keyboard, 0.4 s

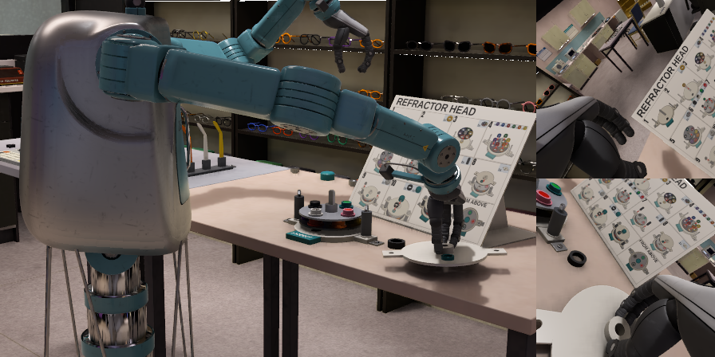R 325 430 1454, 0 100 0, 56 0 83, 29, tips 15 23 124, 24 66 125, 6 67 125. L 201 144 1973, 0 100 0, -96 0 -29, 36, tips 15 -21 125, 24 -72 125, 6 -73 125. Base. Camera 1340, 0 21 98, 100 0 0

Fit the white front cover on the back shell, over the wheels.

R> a39 r51 w54 e9 x15 thumb 0 3 -1 index -1 -3 -1 middle 0 -2 -1
